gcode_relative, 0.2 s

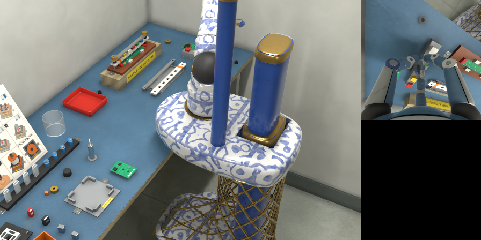R 246 -529 89, -1 1 -100, 5 100 0, 12, tips 0 -13 146, 14 8 146, -12 7 146. Base. Camera -530 1265 1275, 37 -67 -64, -87 -48 0

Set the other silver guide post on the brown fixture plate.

G91 G1 X-2.8 Y38.9 Z1.2 A0.0 B0.1 C0.8 S0.0
